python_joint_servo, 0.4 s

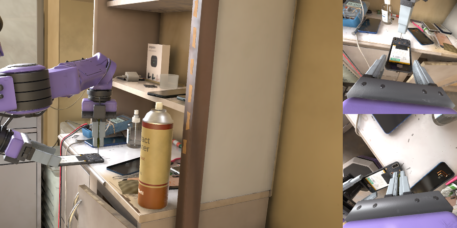R joints 96 -6 88 45 -47 -113 -164, 588 52 51, 1 0 -100, 95 -31 1, 7. L joints 129 5 42 136 4 95 118, 459 54 18, 91 -5 -41, -5 -100 0, 72. Torso joints 485. Camera 237 -937 350, 50 84 -19, 86 -50 7
right.servo_j([1.684, -0.100, 1.532, 0.786, -0.815, -1.973, -2.866])
right.gripper.move(0.007)
left.servo_j([2.256, 0.095, 0.736, 2.375, 0.073, 1.660, 2.059])
left.gripper.move(0.072)
torso.move(0.485)

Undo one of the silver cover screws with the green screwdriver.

right.servo_j([1.540, -0.120, 1.824, 0.784, -1.039, -2.144, -3.050])
right.gripper.move(0.000)
left.servo_j([2.254, 0.092, 0.734, 2.375, 0.071, 1.661, 2.062])
left.gripper.move(0.069)
torso.move(0.486)
